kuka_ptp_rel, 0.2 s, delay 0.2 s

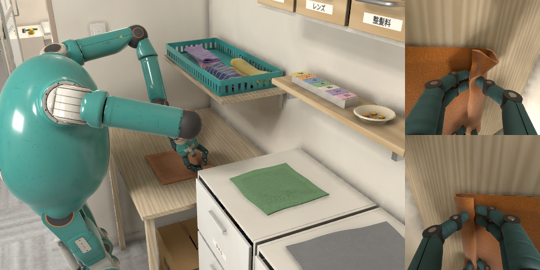R joints 78 37 -92 104 40 -69 -82, 477 -57 31, 48 3 -88, -88 1 -48, 12, tips 0 -16 146, 12 14 147, -12 14 147. L joints 107 31 -132 105 -135 40 127, 481 98 29, 45 -3 -89, 89 1 45, 11, tips 0 15 145, 12 -14 147, -12 -13 147. Torso joints 484. Base. Camera -68 -1414 868, 34 83 -43, 92 -39 -3

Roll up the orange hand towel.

R: PTP_REL {A1 0.42, A2 0.07, A3 0.66, A4 -1.00, A5 3.88, A6 0.73, A7 -2.22}
R: GRIP(20.0)
R: SET_thumb({thumb_x 0.0, thumb_y -1.5, thumb_z -0.1})
R: SET_index({index_x 0.0, index_y 1.9, index_z -0.2})
R: SET_middle({middle_x 0.0, middle_y 2.3, middle_z 0.2})
L: PTP_REL {A1 -0.55, A2 0.98, A3 1.38, A4 -0.26, A5 3.58, A6 -0.15, A7 -4.15}
L: GRIP(18.9)
L: SET_thumb({thumb_x 0.0, thumb_y 1.2, thumb_z -0.1})
L: SET_index({index_x 0.0, index_y -2.5, index_z -0.1})
L: SET_middle({middle_x 0.0, middle_y -1.9, middle_z 0.2})
